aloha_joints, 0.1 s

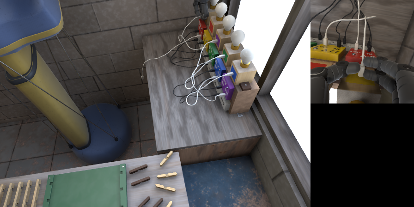R joints 91 22 -112 81 -68 0 68, 875 -106 995, 7 -1 -100, 16 99 0, 4, tips 0 -15 159, 15 11 159, -15 13 160. Torso joints 908. Camera 297 -1047 1683, 14 57 -81, 93 -36 -10
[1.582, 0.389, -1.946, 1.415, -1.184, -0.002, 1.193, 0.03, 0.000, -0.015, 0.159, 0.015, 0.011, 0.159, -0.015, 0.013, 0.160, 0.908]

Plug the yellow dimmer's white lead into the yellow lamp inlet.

[1.584, 0.394, -1.949, 1.426, -1.174, -0.034, 1.199, 0.00, 0.000, 0.002, 0.147, 0.015, -0.002, 0.152, -0.015, -0.002, 0.152, 0.908]
